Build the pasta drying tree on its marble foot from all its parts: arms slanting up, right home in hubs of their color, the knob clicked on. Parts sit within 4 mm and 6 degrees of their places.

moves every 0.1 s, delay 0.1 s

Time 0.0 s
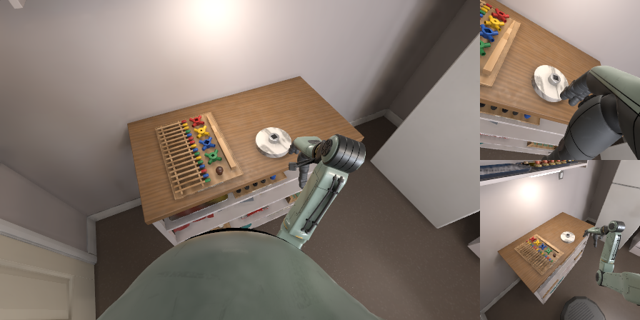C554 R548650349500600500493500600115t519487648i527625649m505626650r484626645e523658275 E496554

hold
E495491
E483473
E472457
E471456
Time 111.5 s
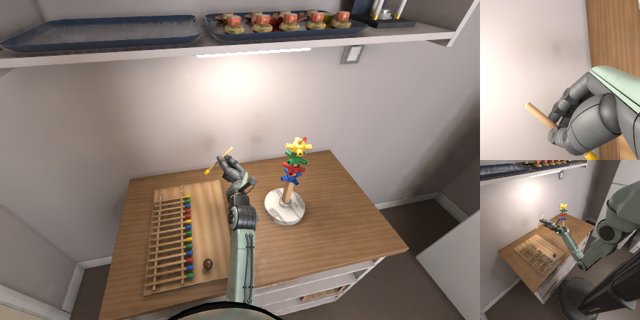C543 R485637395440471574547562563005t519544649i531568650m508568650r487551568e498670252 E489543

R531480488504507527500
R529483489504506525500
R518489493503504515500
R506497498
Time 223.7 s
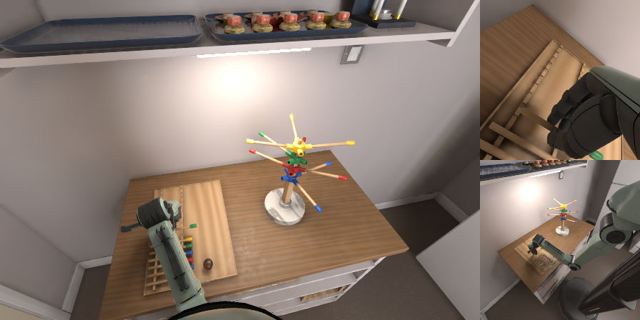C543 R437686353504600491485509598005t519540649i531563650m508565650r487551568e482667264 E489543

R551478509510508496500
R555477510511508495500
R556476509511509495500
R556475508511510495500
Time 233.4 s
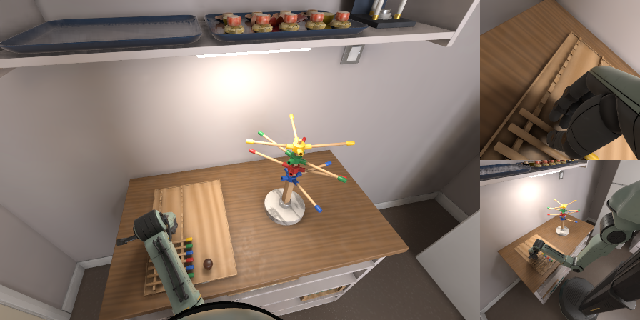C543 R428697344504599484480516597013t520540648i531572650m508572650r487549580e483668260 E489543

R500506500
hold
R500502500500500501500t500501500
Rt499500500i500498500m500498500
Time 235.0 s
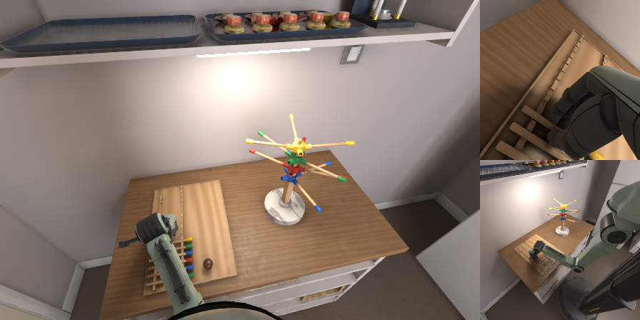C543 R428700344503599484479516597005t519540648i530565650m508565649r487549574e484668259 E489543

Rr500501497
R500498500
R500495500t501512497r500501497
R500491500
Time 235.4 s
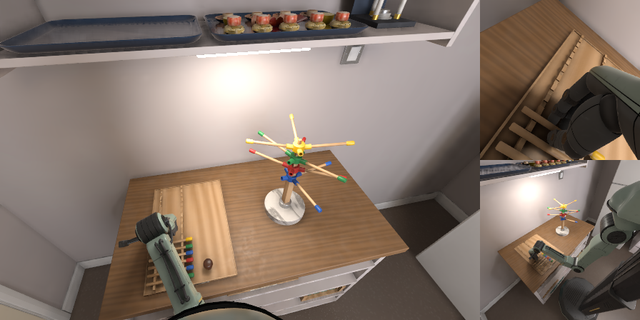C543 R428699344503599484479516597005t519540648i530565650m508565649r487550571e483668259 E489543

R501488500
R502485501501500499500r500501498
R504483502501501498500
R511480505503504496500
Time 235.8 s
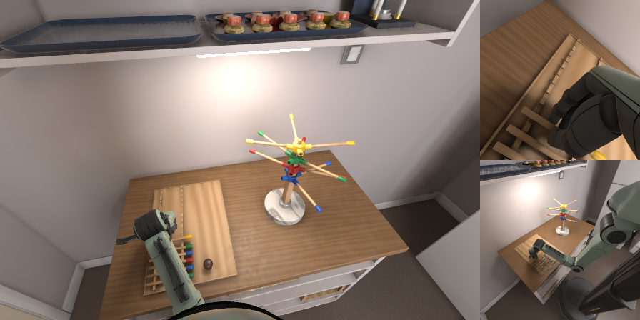C543 R429694344503599485480515597005t519541649i530565650m508565649r487550568e483668260 E489543

R521478508505508493500
R533475511507512490500
R542473514510516487500
R548471515512518486500
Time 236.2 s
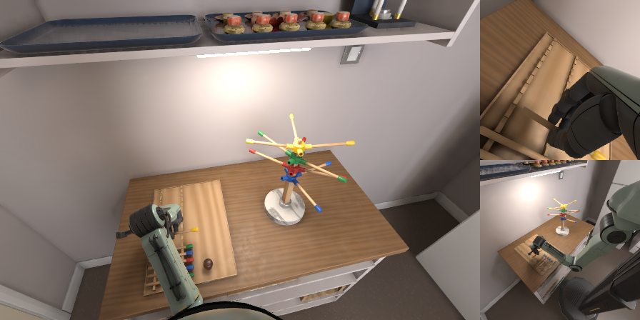C543 R441683349513599493496507600005t519541649i530565650m508565649r487551567e481667262 E489543

R550469514513519485500
R552467513513520484500
R552466512514520484500
R551466511514519484500
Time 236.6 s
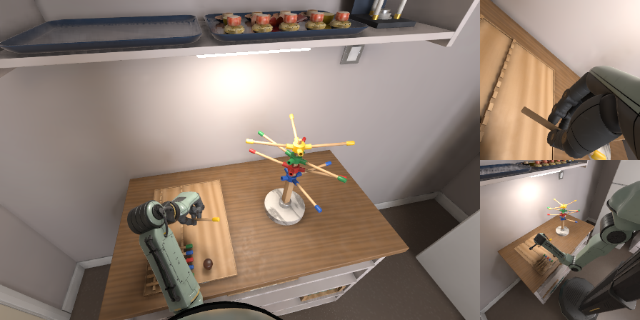C543 R464669356534594505524486596005t519541649i530565650m508565649r487551567e481667264 E489543

R551466510514519483500
R551465508514520483500
R550464506514520484500
R550464505514519483500
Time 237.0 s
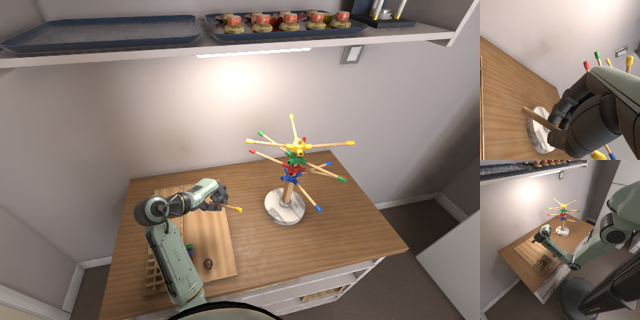C543 R488653359557582510545459580005t519541649i530565650m508565649r487551567e481666267 E489543

R550464504514519482500
R550463503514518482500
R550462502514517482500
R549462501514518482500
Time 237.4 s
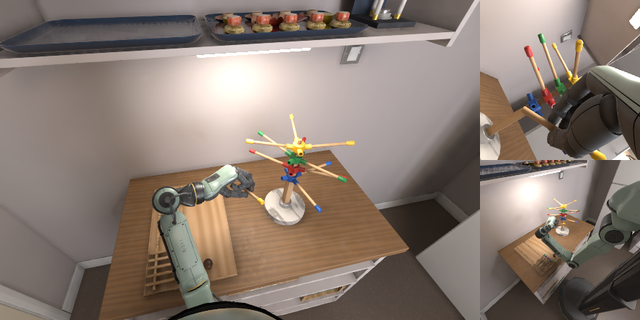C543 R508638361575565507550436558005t519541649i530565650m508565649r487551567e482665271 E489543

R548462500513517482500
R544465499512515483500
R540469499511513485500
R536475500508509488500
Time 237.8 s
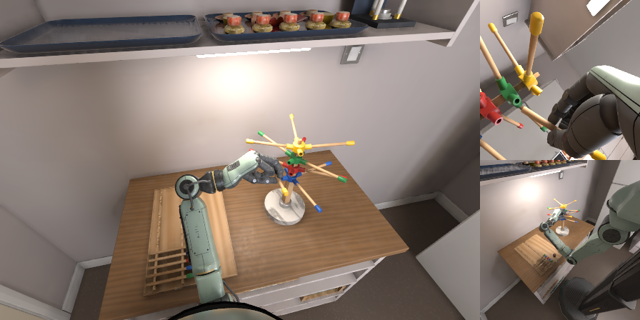C543 R532619360591542495541413528005t519541649i530565650m508565649r487551567e487663279 E489543

R532482501505506492500
R527490502503503496500
R521495502501501498500
R512498501
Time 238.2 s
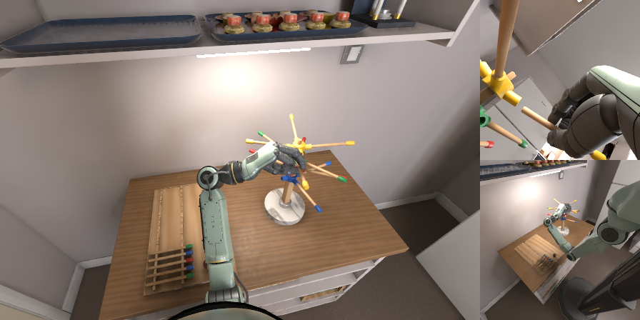C543 R545612360594533490535408518005t519541649i530565650m508565649r487551567e491662282 E489543

hold
hold
hold
R500499501501499500500
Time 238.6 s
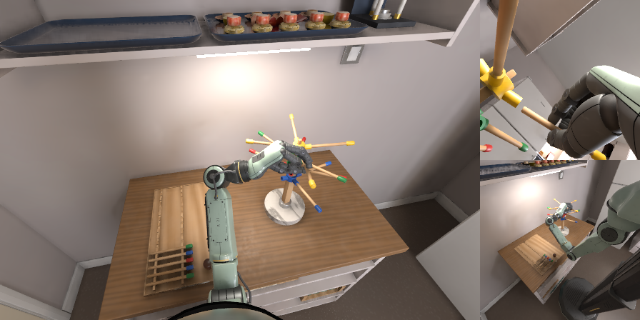C543 R547611360594533490534408518005t519541649i530565650m508565649r487551567e492662282 E489543

R501498503502498500500
R501499503
R500500504
R499500505i499494498m500496499r500501500
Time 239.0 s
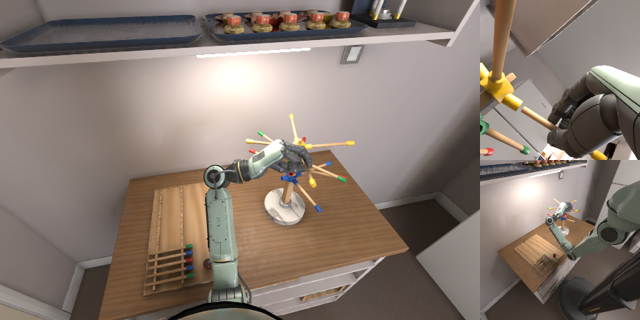C543 R547611361594533492534407517005t519541649i530565650m508565649r487551567e492662282 E489543

R500501505
R500501505
R500501505
R500501503
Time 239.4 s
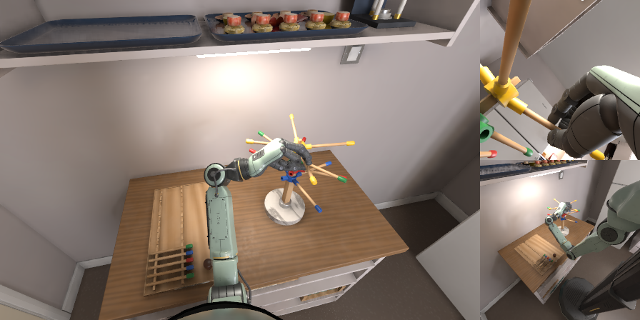C543 R547611364594533492534407517005t519541649i531565650m508566650r487552567e492661284 E489543

hold
hold
hold
R500500504
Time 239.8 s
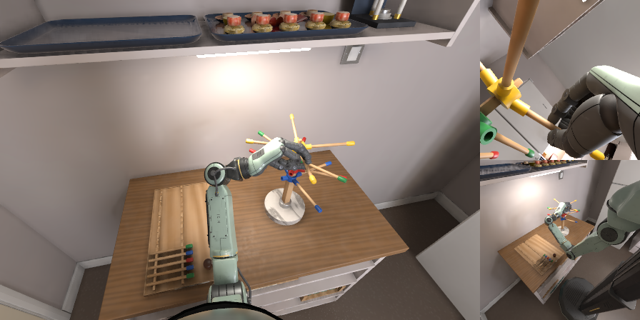C543 R547611364594533492534407517005t519541649i531565650m508566650r487552567e492661284 E489543

R500501507
R500502508
R500502508
R501501506
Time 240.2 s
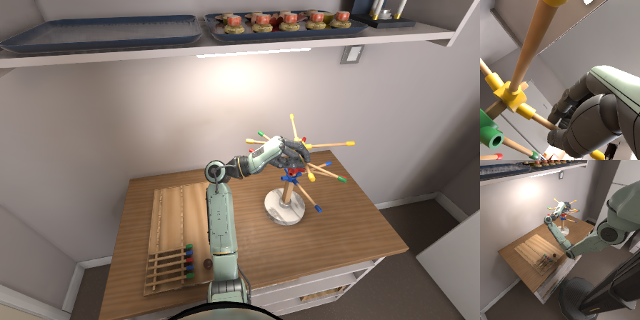C543 R547612368594533492534407517005t519541649i531565650m508566650r487552567e491660286 E489543

R501501504t501509498i499496498m500496498
Rt500503499i500499499m500499499
Rt500499500i500501500m500501500
hold
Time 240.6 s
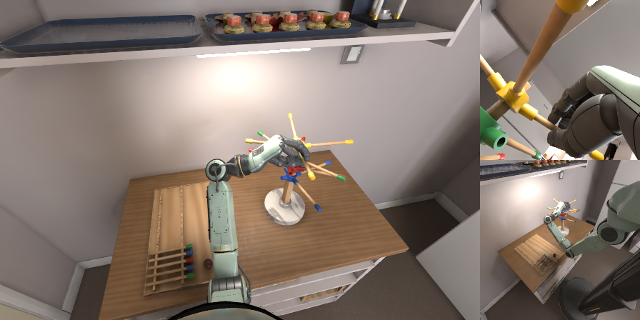C543 R548612369594533492534407517007t519540649i531566650m508567651r487552567e492659287 E489543

Rt500499500i500501500m500501500
Rt500499500i500501500m500501500
Rt500497500i500503500m500503500
Rt500494500i500508500m500508500r500498503
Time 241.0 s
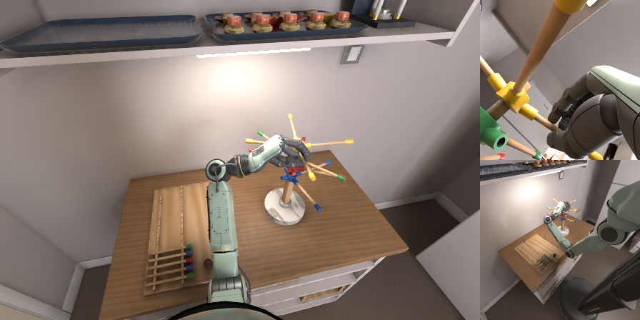C543 R548612369594533492534407517011t519538649i531568650m508568651r487552567e492659287 E489543

Ri500508500m500508500r500497507
R499501499t501497500i500506500m500506499r500497508
R497503499t501500500m500502499r500499507
R494504499t500502500r500500505
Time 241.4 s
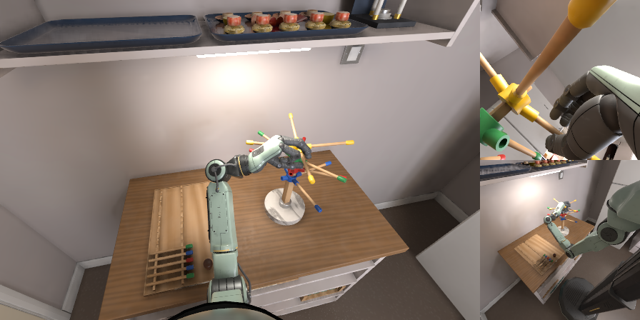C543 R547613368594533492534407517024t519533649i531576650m508576650r487548576e491660287 E489543

R490500500t500503500
R485496501500500501500t500502500r500500502
R479496501499499502500
R473501500497497503500t500503500i500497500m500498500
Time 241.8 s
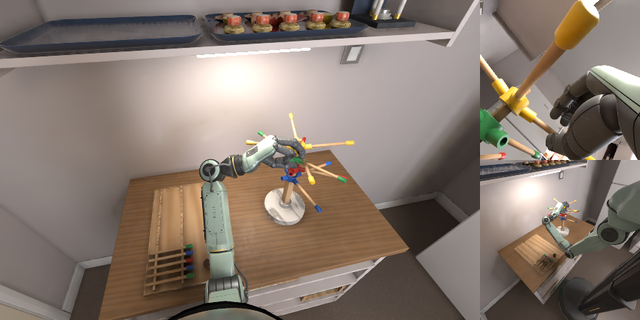C543 R540612369594534493535408518021t520536649i531576650m508576650r487549579e489659287 E489543

R467511499495494506500t500502500i500499500m499500500
R463521497492491510500t500506498i500497499m500498499r500500499
R459530495490488514500t500502500i500498500m500498500r500500501
R456535494488486515500t500501500i500499500m500500501r500500501
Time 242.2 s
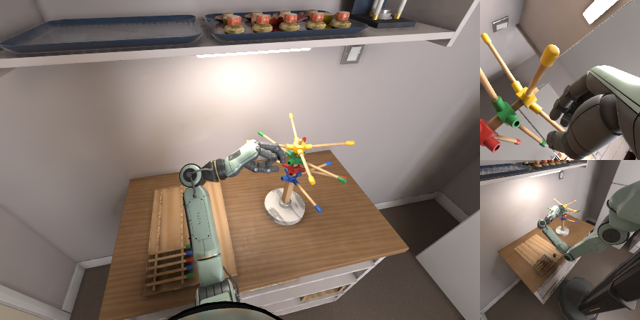C543 R524622368588547501544417534014t520541648i531573650m508574649r487549579e483661282 E489543

R455535493487485515500t500503500i499498500m500499500r500500499
R455535493487484516500t500500501i500499500m500498500r500499500
R456535492487484517500t500501500m500499500r500499500
R456534491487484516500t500499500m500499500r500500501
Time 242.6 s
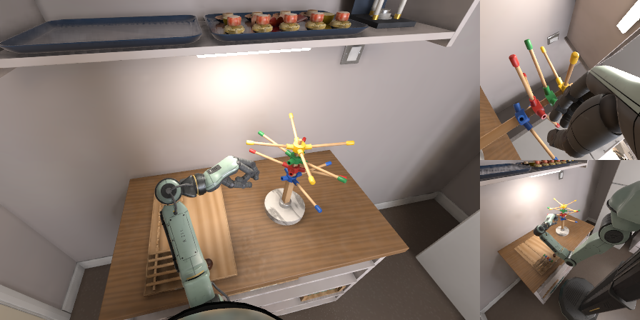C543 R505636366576565509550434557012t520541649i531572650m508573650r487548579e481663275 E489543

R455534490486483516500t500499500m500499500
R455533489486483515500
R455533488487482515500
R455532486487482515500
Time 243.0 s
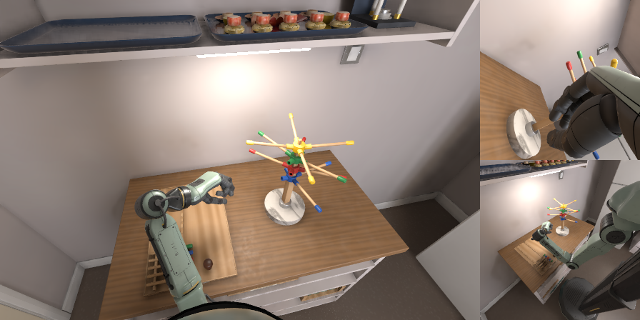C543 R482655360554584511541463583013t520540649i531572650m508572650r487548580e479666267 E489543

R455531485487482515500
R455532484487482515500
R455531483487482515500
R455530482487483514500
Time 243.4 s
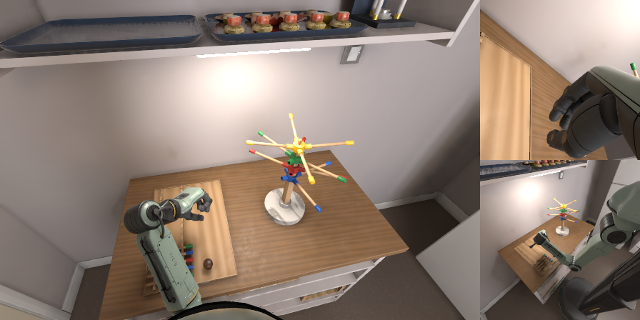C543 R460669352532595505520488597013t520540649i531572650m508572650r487548580e480667263 E489543

R455529481487483514500
R456528481488483514500
R460526482489484514500
R465524484490486512500
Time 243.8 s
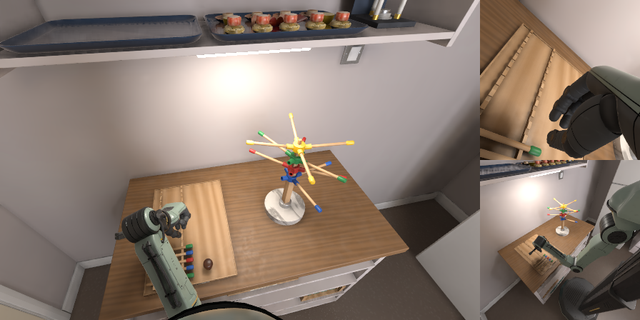C543 R442680344516599494498506600013t520540649i531572650m508572650r487548580e481668260 E489543

R472522486492489510500
R480522490494492508500
R489521495497496505500
R496518498499499503500
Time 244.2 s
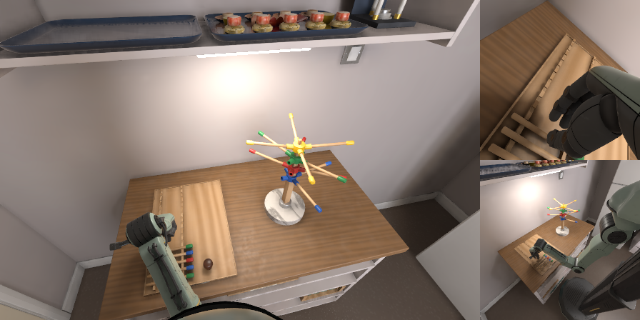C543 R430692338505599485480516597013t520540649i531572650m508572650r487548580e484669257 E489543

R499510500
R500503501500500501500
R501500501
hold
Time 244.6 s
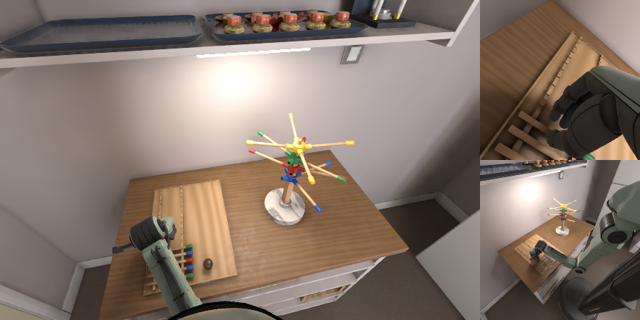C543 R429694338503599484479516597013t520540649i531572650m508572650r487548580e485669256 E489543

R501501500
R501506500
R501510500
R501510500
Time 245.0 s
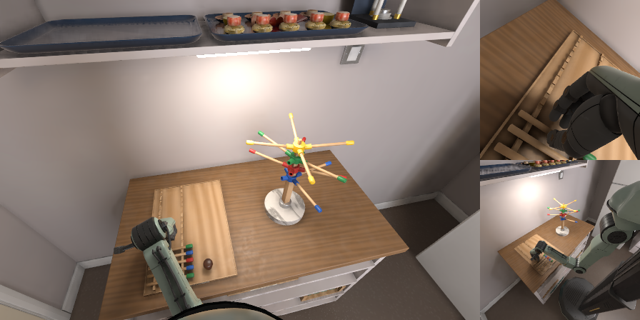C543 R429696338503599484479516597013t520540649i531572650m508572650r487548580e486669255 E489543

R501509500
R500507500
R500505500
hold
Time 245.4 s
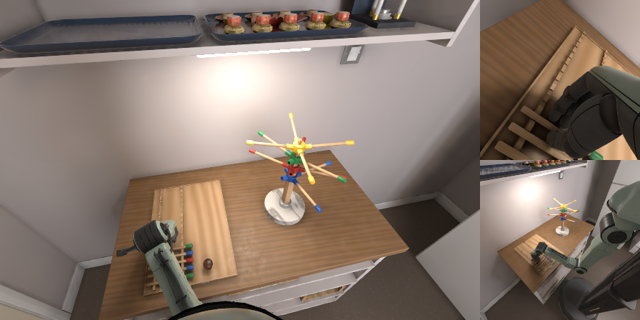C543 R430699338503599484480516597013t519540649i531572650m508572650r487548580e486670254 E489543

hold
R500502500t500501500i500498500m500498500
Ri500496500m500495500
Ri500496500
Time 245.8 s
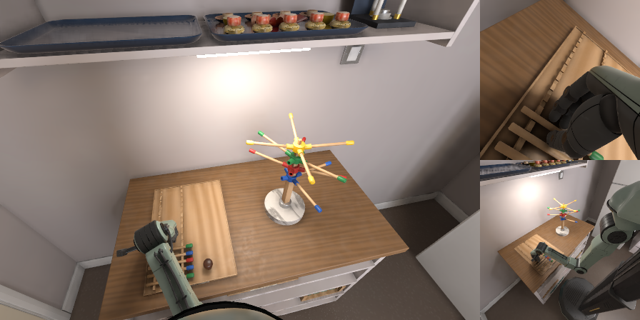C543 R430700338503599485480516597011t519539649i531570650m508570650r487548580e486670254 E489543

Ri500495500m500495500
Ri500495500m500495500
Ri500495500m500495500
Rt500504499i500500499m500500499
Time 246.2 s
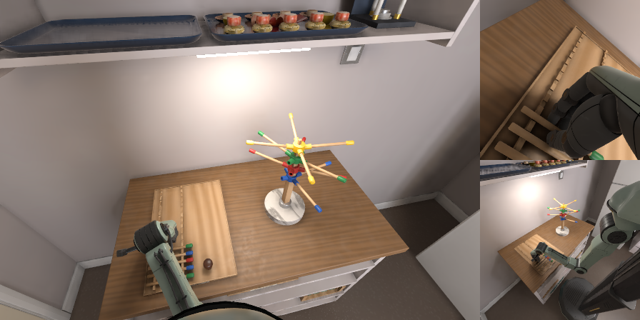C543 R430700338503599485480516597007t519539649i531565650m508565650r487548580e486670254 E489543

Rt501509498i499499499m500499499r500500498
Rt501514496i499497498m499497497r500500496
Ri499495498m499495497
Rr500500496
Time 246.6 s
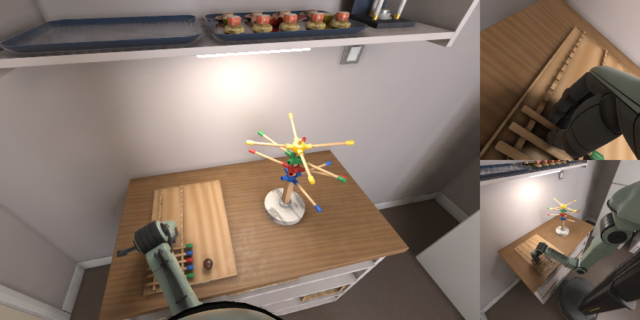C543 R430700338503599484480516597006t519541649i531566650m508566649r487548577e486670254 E489543

Rm500495498r500500497
Rr500500497
Rr500501497
hold
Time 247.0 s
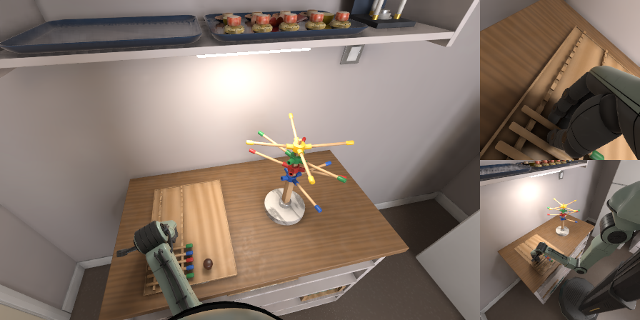C543 R430700338503599484480516597005t519541649i531565649m508565649r487549573e486670254 E489543

R500500500r500501497
R500497500
R500494500r500501497
R500490500
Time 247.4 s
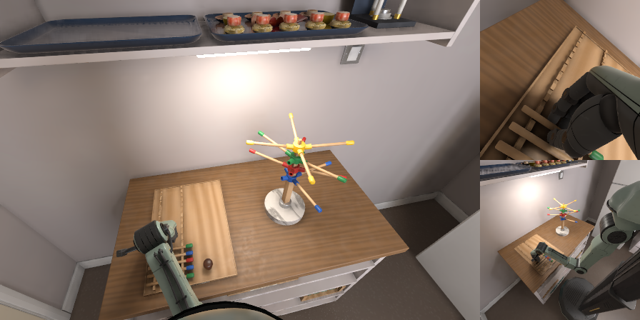C543 R430699337503599484480516597005t519541649i531565649m508566650r487550569e486670254 E489543

R500487500500501500500
R501485501499501501500r500502499
R504484503497502504500
R507484506495504508500
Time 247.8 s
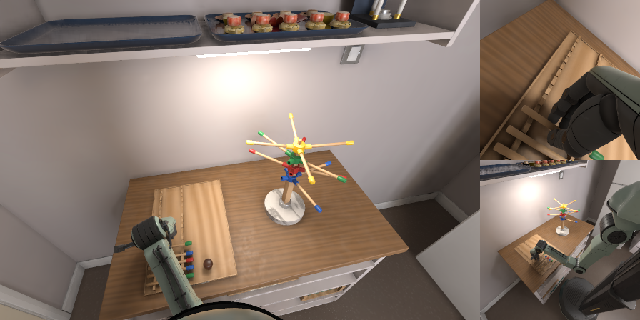C543 R430693338501599484481516597005t519541649i531565649m508566650r487552568e485669256 E489543

R511485508493506513500
R515485510491507517500
R519486511489509520500
R521485511488510522500
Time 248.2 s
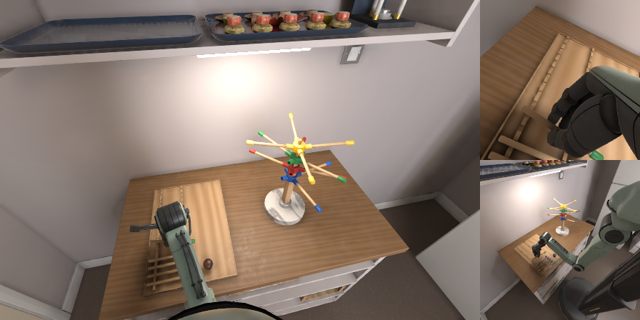C543 R434686341478594473485524596005t519541649i531565649m508566650r487552567e487669260 E489543

R522485511488510523500
R523485511489509523500
R524484510489509524500
R524484508489510524500
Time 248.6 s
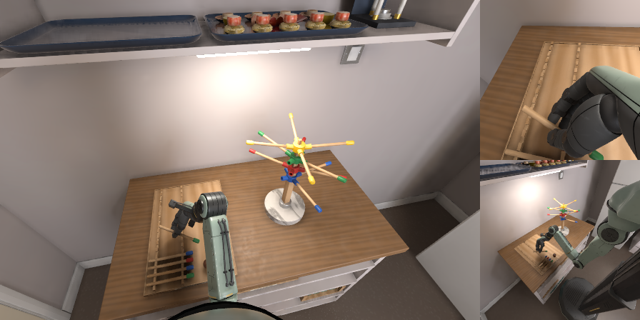C543 R444677346438569463488538592005t519541649i531565649m508566650r487552567e495668263 E489543

R524485507489510524500
R524485506488509524500
R525485506489509524500
R526484506489509524500
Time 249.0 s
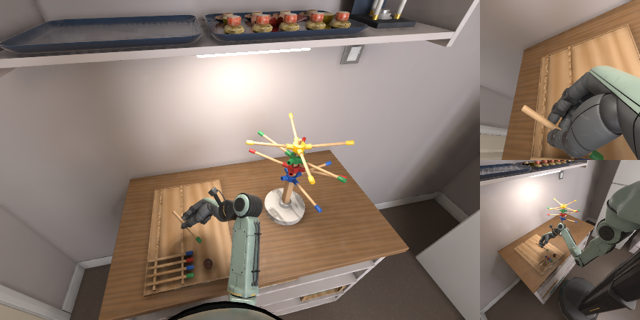C543 R453670349415539465486548587005t519541649i531565649m508566650r487552567e499669262 E489543

R526484505489508525500
R527484504490508525500
R527485503489509525500
R528484503489508525500
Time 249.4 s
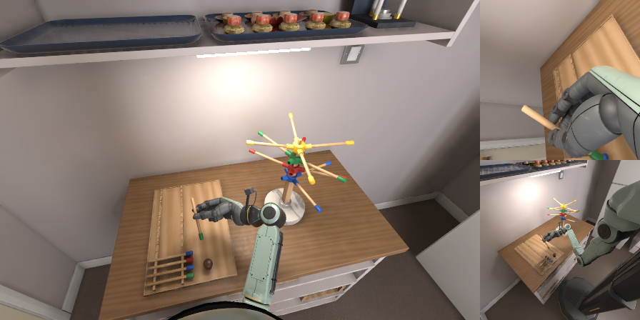C543 R466659351403493476476555580005t519541649i531565649m508566650r487552567e503669259 E489543

R529484503490508525500
R529485504490508525500
R529486503490506525500
R530486503490506526500
